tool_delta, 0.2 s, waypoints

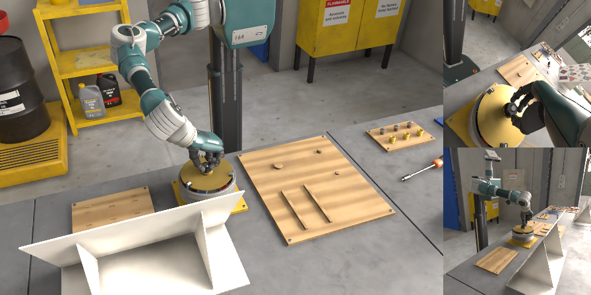R -61 684 797, 0 100 0, 85 0 53, 15, tips 11 32 123, 28 69 127, 4 55 122, -10 43 56, -22 42 51. Base. Camera 1670, -2 62 79, 100 3 0

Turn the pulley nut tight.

R505500500500501499504t501499500i500502499m500504500r500500500l500500500 B500500500
